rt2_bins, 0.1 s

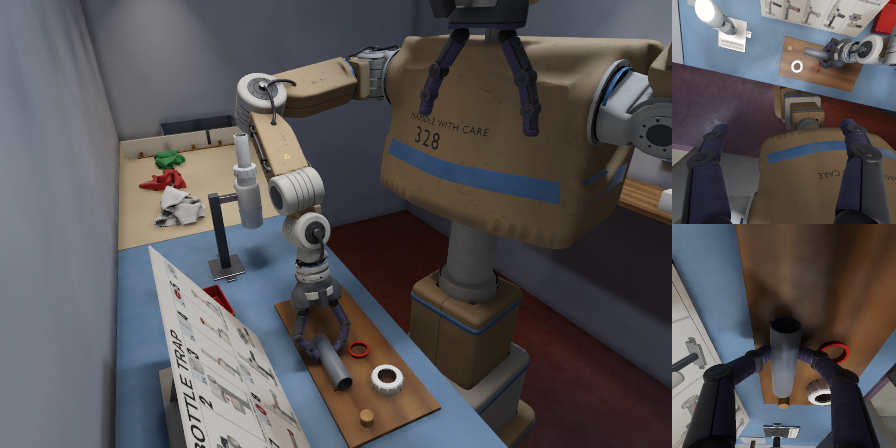R 369 -55 23, 7 25 -96, -97 26 0, 24, tips 0 -20 145, 0 21 146. L 254 127 471, 0 0 -100, 0 -100 0, 126, tips 0 75 146, 0 -74 147. Base. Camera 712 422 592, -55 -70 -46, -77 64 -3

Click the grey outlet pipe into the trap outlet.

0 128 128 128 128 128 128 236 128 128 128 128 128 128 128 128 128 128 128 128 0 128 128 128 128 128 128 128 128 128
